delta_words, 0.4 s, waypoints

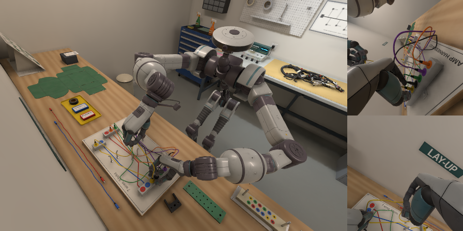R -99 524 396, -10 99 -10, -68 -14 -72, 0, tips 23 50 134, 28 64 136, 9 56 78. L -9 699 338, -57 77 -30, 71 27 -66, 10, tips 22 -37 153, 23 -81 156, 9 -54 91. Base. Camera 777, 7 67 74, 99 -11 0

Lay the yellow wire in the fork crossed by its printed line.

R right 26 down 20 near 25 tipaway 2 tipright 2 open 1t505522486i504480486m500500500 L right 19 up 31 away 20 tipaway 0 open 1t500501500i500502499m500500502 B500500500
